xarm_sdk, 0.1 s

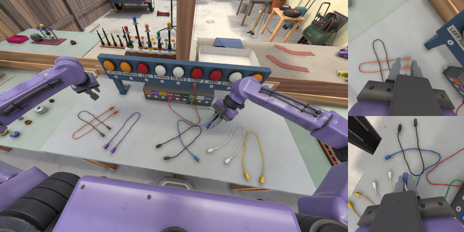R 422 -135 135, -31 40 -86, 79 61 0, 12. L 516 485 191, 39 32 -87, 64 -77 0, 30. Base. Head 7 56. Camera 121 9 624, 55 7 -83, 12 -99 0
right.set_servo_cartesian([422.4, -135.5, 134.8, -180.0, -30.2, 127.4])
right.set_gripper_position(111)
left.set_servo_cartesian([515.9, 484.8, 191.5, 179.8, -30.0, 39.8])
left.set_gripper_position(270)
base.move(0.0, 0.0, 0.0)
head.move(7.1, 56.1)

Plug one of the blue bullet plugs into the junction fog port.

right.set_servo_cartesian([442.4, -139.4, 140.3, -180.0, -30.2, 113.9])
right.set_gripper_position(3)
left.set_servo_cartesian([515.9, 484.7, 191.6, 179.8, -30.0, 39.8])
base.move(0.2, 0.0, 0.0)
